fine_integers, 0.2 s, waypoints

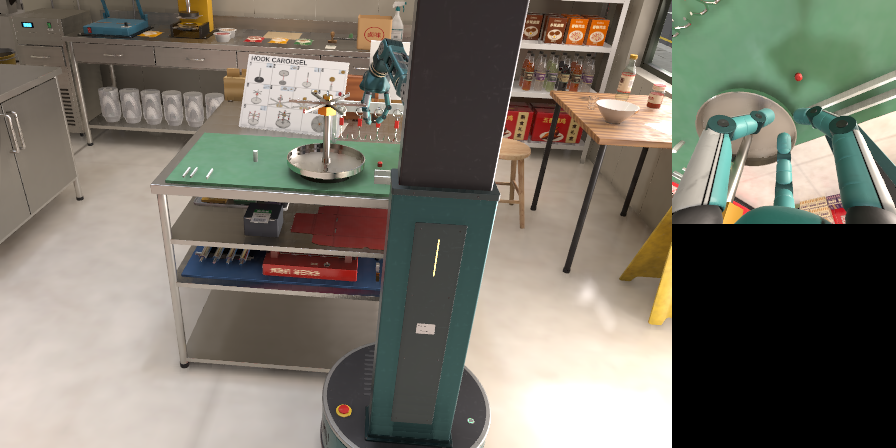R 514 164 982, -5 2 -100, -84 -55 4, 28, tips 0 -22 152, 19 11 153, -20 11 152. Base. Camera -1245 185 1558, 87 4 -49, 7 -100 4
51360,16364,98220,27507,-14911,-842,2782,0,-2192,15229,1899,1096,15259,-1973,1139,15231,0,0,0

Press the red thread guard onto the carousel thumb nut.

51188,12413,85708,27186,-15745,-24,2751,0,-2108,15134,1905,1158,15272,-1990,1107,15237,0,0,0
